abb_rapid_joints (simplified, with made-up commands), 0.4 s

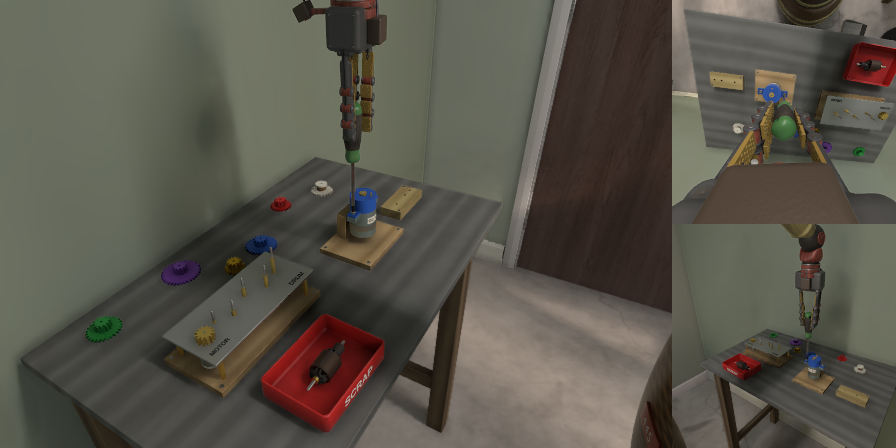R joints 26 25 25 72 0 58 160, 633 -294 261, 0 0 -100, 10 100 0, 32. Torso joints 260. Camera 440 419 550, 26 -80 -55, -96 -29 -3
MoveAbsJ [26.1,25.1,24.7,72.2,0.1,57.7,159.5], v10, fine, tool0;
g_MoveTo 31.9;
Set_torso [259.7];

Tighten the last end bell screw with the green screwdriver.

MoveAbsJ [26.2,24.9,24.5,72.2,0.2,58.1,158.9], v10, fine, tool0;
g_MoveTo 0.3;
